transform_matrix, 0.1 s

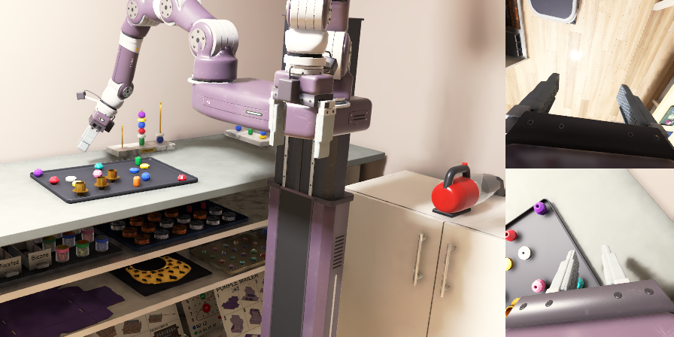R 185 -673 78, 48 -24 -84, -46 -89 0, 39. L 324 364 309, 0 0 -100, 0 100 0, 94. Base. Camera 1077 1025 534, -67 -69 -26, -72 69 5
right matrix: 0.750 -0.457 0.478 0.185 -0.388 -0.889 -0.242 -0.673 0.536 -0.004 -0.844 0.078; gripper: 0.039
left matrix: -1.000 0.000 -0.001 0.324 0.000 1.000 0.000 0.364 0.001 0.000 -1.000 0.309; gripper: 0.094
base: 0.000 0.000 0.000

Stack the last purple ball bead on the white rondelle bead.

right matrix: 0.798 -0.321 0.511 0.240 -0.275 -0.947 -0.166 -0.666 0.537 -0.008 -0.844 0.073
left matrix: -1.000 0.000 -0.001 0.324 0.000 1.000 -0.001 0.364 0.001 -0.001 -1.000 0.309
